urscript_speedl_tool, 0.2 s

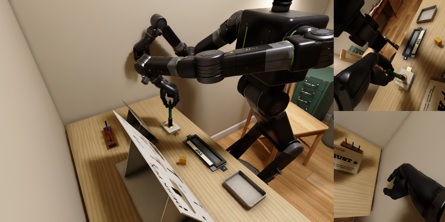R -145 364 1004, 0 100 0, -97 0 -23, 12, tips 15 28 125, 15 65 125, 6 44 75, -10 40 66, -21 39 59. L -1 487 752, 0 100 -1, -100 0 8, 6, tips 15 -37 124, 23 -57 125, 5 -58 126, -10 -40 61, -21 -39 55. Base. Camera 633, -2 57 82, 100 3 0

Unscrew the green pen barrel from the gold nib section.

speedl(in_tool([0.000, 0.000, 0.000, 0.00, 0.00, 0.00]), a=5) # right
rq_move(225) # right
set_thumb([0.000, 0.000, 0.000]) # right
set_index([0.000, 0.000, 0.000]) # right
set_middle([0.000, 0.000, 0.000]) # right
set_ring([0.000, 0.000, 0.000]) # right
set_little([0.000, 0.000, 0.000]) # right
speedl(in_tool([0.000, 0.000, 0.000, -0.03, -0.01, -0.17]), a=5) # left
rq_move(255) # left
set_thumb([0.000, 0.000, 0.000]) # left
set_index([0.000, 0.000, 0.000]) # left
set_middle([0.000, 0.000, 0.000]) # left
set_ring([0.000, 0.000, -0.009]) # left
set_little([0.000, 0.000, 0.000]) # left
set_base([0.000, 0.000, 0.00])
